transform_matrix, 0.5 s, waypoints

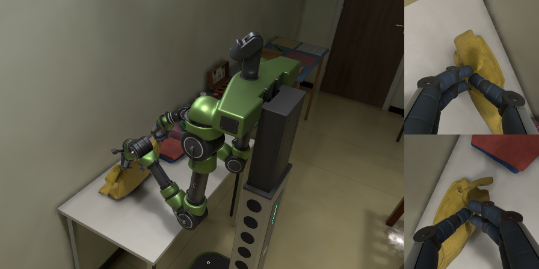R 515 -117 238, 39 0 -92, -73 -61 -31, 0, tips 0 -9 145, 12 4 146, -12 3 146. L 515 156 239, 39 -1 -92, 75 -58 32, 0, tips 0 5 145, 12 -7 147, -12 -8 146. Base. Camera -407 1178 1328, 38 -74 -55, -86 -50 8
right matrix: 0.560 -0.732 0.388 0.515 -0.793 -0.609 -0.004 -0.117 0.239 -0.305 -0.922 0.238; gripper: 0.000; thumb: 0.000 -0.009 0.145; index: 0.012 0.004 0.146; middle: -0.012 0.003 0.146
left matrix: 0.532 0.750 0.393 0.515 0.817 -0.577 -0.005 0.156 0.223 0.324 -0.920 0.239; gripper: 0.000; thumb: 0.000 0.005 0.145; index: 0.012 -0.007 0.147; middle: -0.012 -0.008 0.146
base: 0.000 0.000 0.000

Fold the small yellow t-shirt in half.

right matrix: 0.595 -0.723 0.351 0.454 -0.771 -0.637 -0.004 -0.118 0.227 -0.268 -0.936 0.190; thumb: 0.000 0.014 0.132; index: 0.012 -0.014 0.137; middle: -0.012 -0.015 0.136
left matrix: 0.566 0.746 0.350 0.455 0.797 -0.604 -0.002 0.156 0.210 0.280 -0.937 0.192; thumb: 0.000 -0.018 0.132; index: 0.012 0.012 0.137; middle: -0.012 0.010 0.137
